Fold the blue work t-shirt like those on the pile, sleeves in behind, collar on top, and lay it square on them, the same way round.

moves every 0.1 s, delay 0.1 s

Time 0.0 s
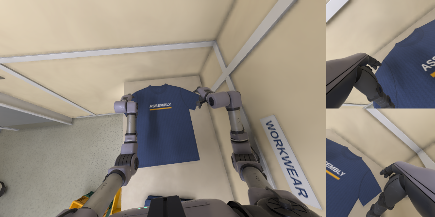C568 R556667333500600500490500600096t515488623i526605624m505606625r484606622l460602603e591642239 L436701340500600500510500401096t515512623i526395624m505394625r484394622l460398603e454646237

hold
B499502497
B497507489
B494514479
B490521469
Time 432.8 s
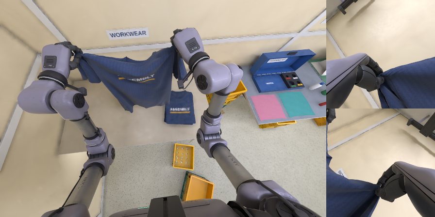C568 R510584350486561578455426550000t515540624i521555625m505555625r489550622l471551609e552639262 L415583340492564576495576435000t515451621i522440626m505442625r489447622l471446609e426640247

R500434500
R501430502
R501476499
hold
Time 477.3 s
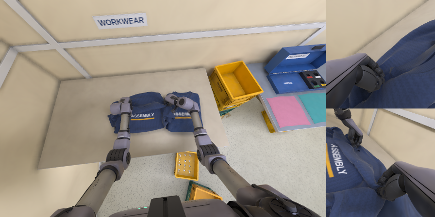C568 R505704339482598499438490578000t513544622i521555625m505555625r489550622l471551609e553648247 L428714343507600501507500400000t516453621i521442626m505445625r489450622l471449609e444644243

L498492503
L499492503
L499493503
L499493502
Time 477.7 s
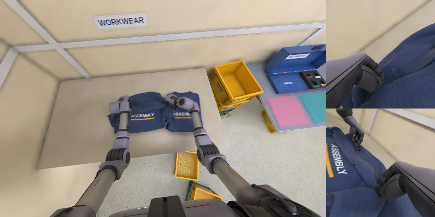C568 R505704339482598499438490578000t513544622i521555625m505555625r489550622l471551609e553648247 L428711344507600501507500400000t516453621i521442626m505445625r489450622l471449609e444644243

L499492502
L499492503
L499492503
L499493502
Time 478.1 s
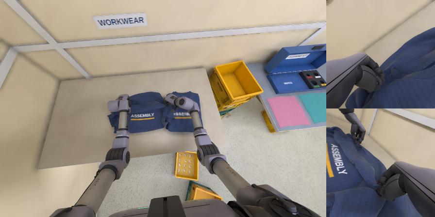C568 R505704339482598499438490578000t513544622i521555625m505555625r489550622l471551609e553648247 L427707345507600501507500400000t516453621i521442626m505445625r489450622l471449609e443644244

L499496501
hold
hold
hold
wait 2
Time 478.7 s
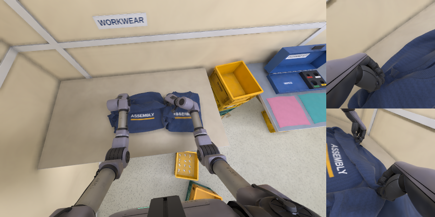C568 R505704339482598499438490578000t513544622i521555625m505555625r489550622l471551609e553648247 L427706346507600501507500400000t516453621i521442626m505445625r489450622l471449609e443643244

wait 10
B501500500
B509500500
B522500500
B532500500
B529500500
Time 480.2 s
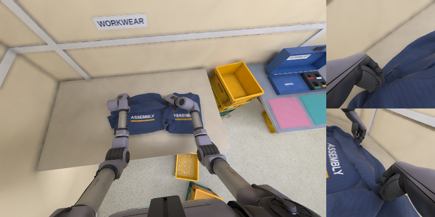C569 R505704338482598498438490578000t513544622i521555625m505555625r489550622l471551609e553648245 L427706345507600501507500400000t516453621i521442626m505445625r489450622l471449609e443643242

B515500500
hold
hold
hold
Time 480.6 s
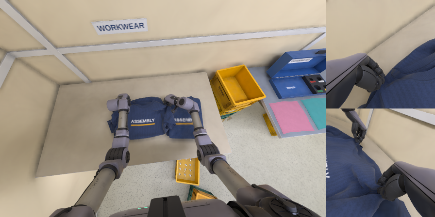C568 R505704339482598498438490578000t513544622i521555625m505555625r489550622l471551609e553648247 L427706345507600501507500400000t516453621i521442626m505445625r489450622l471449609e443643244

hold
hold
hold
hold
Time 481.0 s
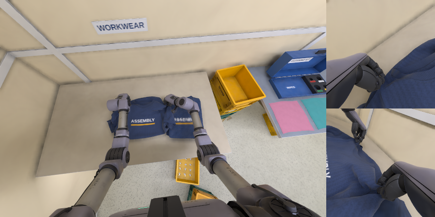C568 R505704339482598499438490578000t513544622i521555625m505555625r489550622l471551609e553648247 L427706346507600501507500400000t516453621i521442626m505445625r489450622l471449609e443643244

hold
R499499503 L497500500499500500500
R499499506501500500500 L494501501497500500500
R498499508 L492501502497500500500
R499499506 L493502501497500500500
R499499505501501500500 L494504500497500500500
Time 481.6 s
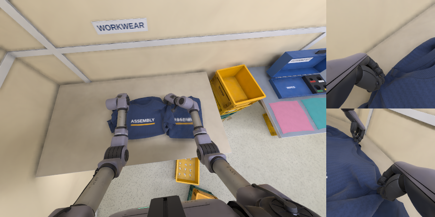C568 R504704341482598499438489577000t513544622i521555625m505555625r489550622l471551609e552647249 L425706346507600498507497400000t516453621i521442626m505445625r489450622l471449609e442642246

R499500505 L495504501497500500500
R499500504501500500500 L496503501497500500500
R500500503501500500500 L497504500497501500500
R500502501 L498507499
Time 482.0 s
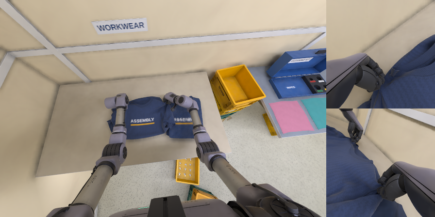C568 R504703343482598501438488578000t513544622i521555625m505555625r489550622l471551609e552646250 L423708346508599493507492401000t516453621i521442626m505445625r489450622l471449609e440640249

R500503501 L498509499500500500500
R500503501 L499509499
R500503501t508536477i498478489 L499507499t505468479
R499502501t506528485i499483492m500491496r500502500l500502500 Lt503476487i498522491m500508496r500498500l500498500
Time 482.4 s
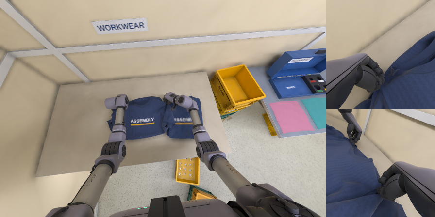C568 R504705344482598501438488578000t513544622i521555625m505555625r489550622l471551609e552646251 L422711345508599492506491401000t516453621i521442626m505445625r489450622l471449609e439639251

R499500502t504509497i499494498m500497499r500505500l499505500 L499501501t500495498i499510497m500503499r500495500l499495500
Rt502492501i500504500m500504500r499508500l498509500 Lt499511503i500500499m500496500r499492500l498490500
R499500502t502493502i500502500m500502500r499506500l499505500 L500500502i500502499m500498500r499494500l499495500
R499500502t502488502i500505500m500505500r499506500l499505500 L500500502t499514503i500498499m500495500r499494500l499495500
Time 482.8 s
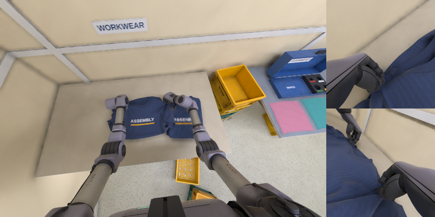C568 R504705344482598501438488578001t514541623i521557625m505557625r488556622l470558609e551645252 L421712346508599492506491401000t516458623i521442625m505443625r488444621l470442609e439639251

R499499502t501494501i500503500m500502500r500503500l500502500 L500500503t499507501i500498500m500498500r500498500l500499500
R499500502t500494500i500505500m500504500r500505500l499505500 L500499503t500505500i500495500m500496500r500495500l499496500
R498500501t500499500i500501500m500501500r500502500l500502500 L500499503t500501500i500498501m500499501r500498500l500498500
R498500501t499495500i500504500m500504500r500504500l499504500 L500500502t500503500i500496500m500496500r500495500l499495500
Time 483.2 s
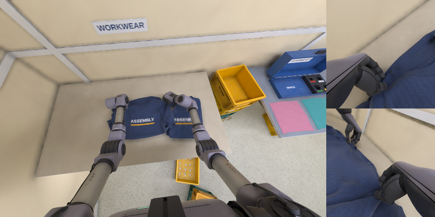C568 R503705345482598501438488578013t515533624i522561625m505560625r488561622l469562609e551645253 L421712347508599492506491401012t515468624i522440625m505440625r488440621l469439609e439638252

R499500501t500497500i500502500m500502500r500502500l500502500 L500500502t500501500i500498500m500498500r500498500l500498500
R500499501t500495500i500505500m500505500r500505500l499505500 L500499502t500504500i500495500m500495500r500495500l499495500
Rt500492500i501507500m500507500r499507500l499507500 Lt500507500i501493500m500493500r499493500l499494500
Rt500491500m500507500r499507500 Lt500507500i501493500m500493500r499493500l499493500
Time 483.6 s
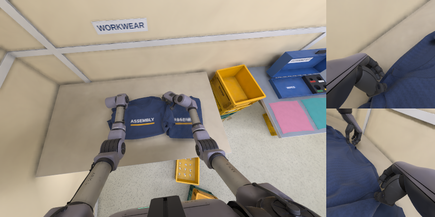C568 R503705346482598501438488578020t515529624i522564625m505564625r488565622l468566609e551645253 L421712348508599492506491401019t515470624i522436625m505436625r488436622l468435609e439637254

R500500500 Lt500505500
hold
Rt499496500
hold
Rt499495500i500503500m500502500r500502500l499502500 L500499500t500501500i500499500m500499500r500499500l500499500
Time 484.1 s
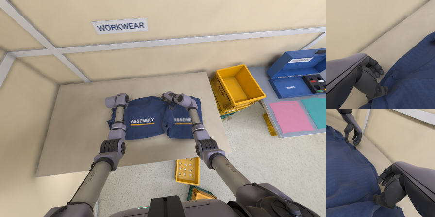C568 R503704346482598501438488578034t515522624i523570625m505571625r487572622l467571609e551645253 L421712348508599492506491401033t515477624i523429625m505429625r487429622l467428609e439637254

R500497500t499495501 L500496500t500503500i500498500m500498500r500498500l500498500
R500493500t499493501i500503500m500503500r500503500l499503500 L500493499t500501500i500499500m500499500r500499500l500499500
R500489500t500496500i500502500m500503500l499503500 L500490499t500504500i500497500m500497500r500497500l499497500
R500487499t500499500i500502500r500502500 L500487500t500502500i500499500m500499500r500499500l500499500
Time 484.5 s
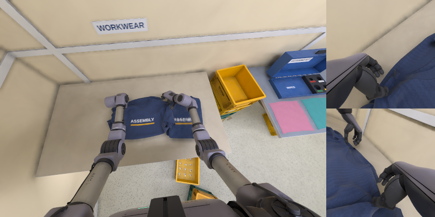C568 R503702346482598501438488578042t515516625i523574625m505574625r487574622l466574609e551645253 L421709348508599492506491401036t515478624i523428625m505428625r487427622l466427609e439638253

R500486499t500502500l500502500 L500486500t500503500i500497500m500497500r500497500l499497500
R500486499t500501500i500502500m500501500r500502500l500502500 L500486499t500501500i500499500m500499500r500499500l500499500
R500486499m500501500 L500486497t500503500i500498500m500497500r500498500l500498500
R500486498t500499500i500502500m500502500r500502500 L500485496t500501500m500499500
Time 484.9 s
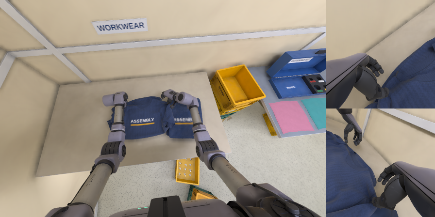C568 R503696345482598501438488578044t515517624i523576625m505576625r487576622l466577609e551645252 L421703347508599492506492401041t515481624i523425626m505425625r487425622l466424609e439639251

R499485497l500501500 L500484495t500502500i500498500m500498500r500498500l500498500
R499484497t500499500l500501500 L500483494
R499483496m500501500r500501500l500501500 L500483493t500502500i500498500m500498500r500498500l500498500
R499484495t500498500i500501500m500501500r500501500l500502500 L500483492i500499500m500499500r500499500
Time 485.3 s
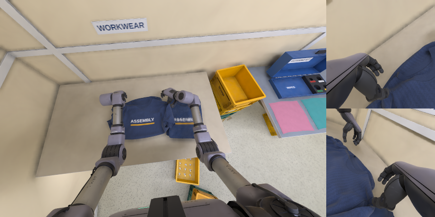C568 R502689344482598501438488578046t515516624i523577625m505578625r486578622l465578609e551646250 L421696345507599492506492401045t515483624i523423626m505423625r487423622l466422610e439641247

R499483495r500501500 L500481491t500502500i500498500m500499500r500499500
R499482495i500502500m500501500r500502500 L500481489i500499500m500499500r500499500l500499500
R499481494m500501500l500501500 L500479488t500502500i500498500m500498500r500498500l500498500
R499481493t500499500i500502500m500502500l500501500 L500479488i500499500
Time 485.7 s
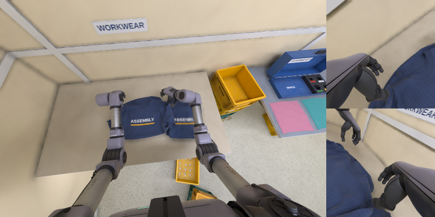C568 R502681341482598501438488578049t515515624i523579625m505579625r486580622l465580609e551647248 L421686340507599492507492401049t515485624i523421626m505421625r486421622l465421610e439644242

R499480492r500501500 L500477488i500499500
R499481493 L500479488i500499500m500499500r500499500
R499488495 L499487492
R499496499 L499496497
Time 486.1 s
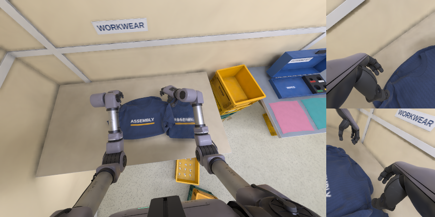C568 R502673339482598502438488578051t514514624i524580625m505580625r486580622l465580609e551648247 L421678335507599492506492401051t515486624i523420625m505420625r486420622l465420610e439646240

hold
hold
hold
B500498504
B502494510
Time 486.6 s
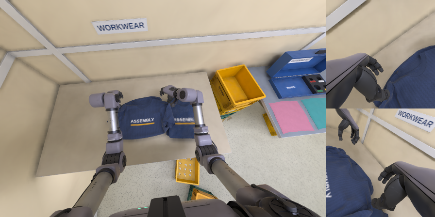C568 R501673339482598501438488578051t514514624i524580625m505580625r486580622l465580609e550648247 L421678335508599492506491401051t515486624i523420625m505420625r486420622l465420610e439646239

B503489517
L501500501 B504485523
B506481530
B507476537
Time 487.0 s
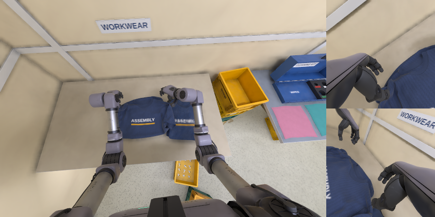C568 R501673339482598501438488578051t514514624i524580625m505580625r486580622l465580609e551647248 L421678335508599492506491401051t515486624i523420625m505420625r486420622l465420610e439646239

B509472544
B510469549
R500500500 B511466554
B512462560
